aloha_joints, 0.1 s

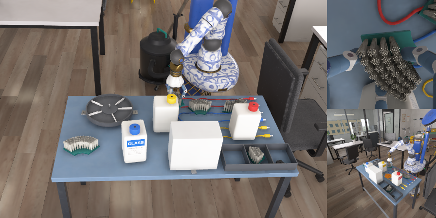R joints 10 29 -48 117 28 47 -93, 321 -301 92, -1 0 -100, 95 32 -1, 54, tips 0 -34 146, 32 19 146, -29 16 146. Torso joints 427. Base. Camera 1778 -831 1272, -74 24 -63, 27 96 6
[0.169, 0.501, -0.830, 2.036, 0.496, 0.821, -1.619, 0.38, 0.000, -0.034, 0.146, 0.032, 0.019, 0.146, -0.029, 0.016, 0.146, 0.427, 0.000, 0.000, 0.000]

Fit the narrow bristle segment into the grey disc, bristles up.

[0.175, 0.510, -0.823, 2.039, 0.506, 0.811, -1.627, 0.28, 0.000, -0.029, 0.145, 0.023, 0.012, 0.144, -0.022, 0.015, 0.145, 0.452, 0.000, 0.000, 0.001]
